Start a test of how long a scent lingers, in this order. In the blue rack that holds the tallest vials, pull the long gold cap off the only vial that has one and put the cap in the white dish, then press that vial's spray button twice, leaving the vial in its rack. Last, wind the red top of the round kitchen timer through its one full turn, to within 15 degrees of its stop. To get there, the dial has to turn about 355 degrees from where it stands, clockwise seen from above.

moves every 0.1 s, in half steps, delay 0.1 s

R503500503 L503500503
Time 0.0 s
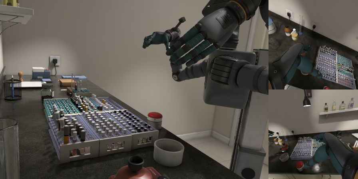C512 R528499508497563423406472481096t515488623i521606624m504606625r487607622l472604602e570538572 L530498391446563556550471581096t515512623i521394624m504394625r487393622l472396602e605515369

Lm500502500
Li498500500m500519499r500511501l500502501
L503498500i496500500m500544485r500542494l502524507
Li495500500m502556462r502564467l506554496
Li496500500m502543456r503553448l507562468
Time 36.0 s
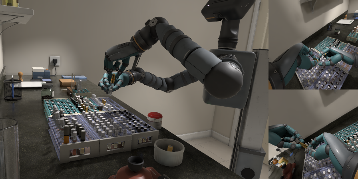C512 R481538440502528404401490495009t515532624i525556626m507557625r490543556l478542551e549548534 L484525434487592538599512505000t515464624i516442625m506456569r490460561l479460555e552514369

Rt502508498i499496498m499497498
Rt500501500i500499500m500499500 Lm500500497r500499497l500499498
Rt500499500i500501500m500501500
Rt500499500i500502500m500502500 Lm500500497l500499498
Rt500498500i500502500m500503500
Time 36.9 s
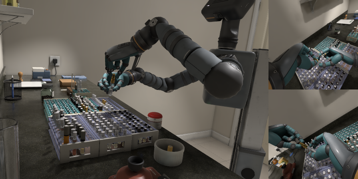C512 R481538440502528404401490495019t515528625i525561626m507562625r490543556l478541551e549548534 L484525435487592538599512505000t514464624i516442625m506455563r490459556l478459551e552514369

Rt500501499i500502499l500499505
Rr499500504l500499503
Rt500502500r500500502l500500502
R503498505r500500502l500500502
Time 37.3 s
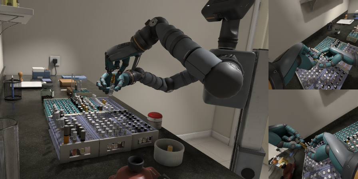C512 R481538440502528404401490495027t515526624i524567625m507567625r490541563l479539557e549548534 L484525434487592538599512505000t515463624i516442625m506455563r490457556l478458551e552514369

R503496513
R504492521
R503490528r500499501
R503488538
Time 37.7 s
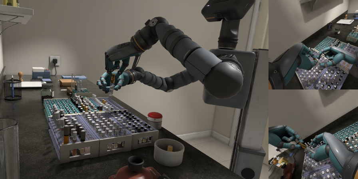C512 R481537442502528404401490495026t515526625i524567625m507567625r490541565l478539559e549547536 L484525434487592538599512505000t515463624i516442625m506455563r490457556l478458551e552514369

R504484547
R502484548
R501488540 Lt503489497m500500499
R502490530 L504498501
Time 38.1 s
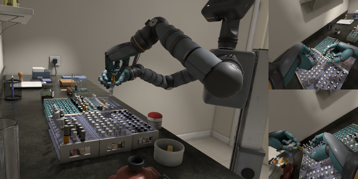C512 R481535451502528404401490495026t515527625i524567625m507567625r490540566l478539559e551545543 L484525435487592538599512505000t515463624i516442625m506455563r490457556l478458551e552514369

R502492522
R503494515
hold
hold
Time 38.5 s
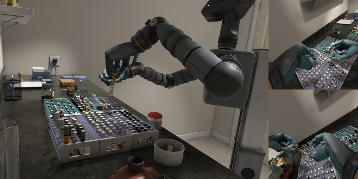C512 R481533457502528404401490495026t515527625i524567625m507567625r490540566l478539559e552544547 L484525435487592538599512505000t515463624i516442625m506455562r490457556l478458551e552514369

hold
L493500492498500499500
L481502482495498496500
L471502472494496495500
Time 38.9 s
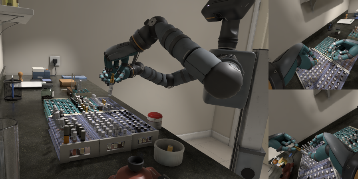C512 R481533457502528404401490495026t515527625i524567625m507567625r490540566l478539559e552544547 L482525433487592537599511506000t515463624i516442625m506455562r490457556l478458551e551514369

L462502464493496497500
L449502451489496494500
L437502439488494493500
L429504432486492492500
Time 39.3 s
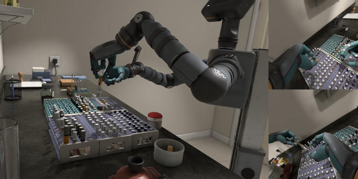C512 R481533457502528404401490495026t515527625i524567625m507567625r490540566l478539559e552544547 L472526423491595531599507508000t515463624i516442625m506455562r490457556l478458551e545518372

L427504431485492493500
L429504432485492493500
R506498502 L435508437486492492500
L454530455491494495500
